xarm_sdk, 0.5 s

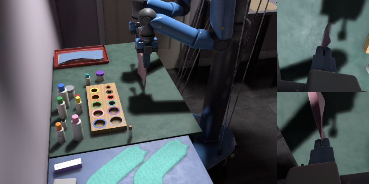R 348 -13 942, 0 0 -100, 99 12 0, 2. L 327 173 940, 0 0 -100, 99 11 0, 2. Base. Camera 430 1221 1565, -5 -80 -60, -100 6 1
right.set_servo_cartesian([348.1, -13.5, 942.4, -179.9, 0.2, 96.6])
right.set_gripper_position(21)
left.set_servo_cartesian([326.8, 173.1, 939.5, 180.0, 0.2, 96.2])
left.set_gripper_position(20)
base.move(0.0, 0.0, 0.0)

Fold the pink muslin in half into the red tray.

right.set_servo_cartesian([348.1, -13.5, 942.4, -180.0, 0.1, 96.6])
right.set_gripper_position(11)
left.set_gripper_position(0)
base.move(0.0, 0.1, -8.8)
